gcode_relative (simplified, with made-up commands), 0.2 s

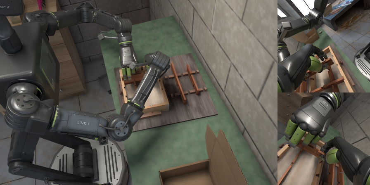R 493 73 136, -5 11 -99, 1 99 11, 2, tips 15 37 124, 24 54 125, 6 54 125, -11 42 56, -22 42 51. L 383 72 141, -6 -15 -99, 1 99 -15, 15, tips 15 -32 124, 24 -61 126, 6 -62 125, -10 -40 66, -21 -39 60. Base. Camera 389 -744 1021, 3 62 -78, 98 -17 -10

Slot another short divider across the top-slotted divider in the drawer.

T1 G91 G1 X0.0 Y0.0 Z0.0 A0.0 B0.0 C0.0 S0.0
T2 G91 G1 X0.6 Y0.6 Z-4.0 A0.0 B0.0 C0.0 S6.5
T2 M100 (thumb) 0.1 -1.4 0.0
T2 M100 (index) 0.0 2.5 0.0
T2 M100 (middle) 1.0 2.0 0.0
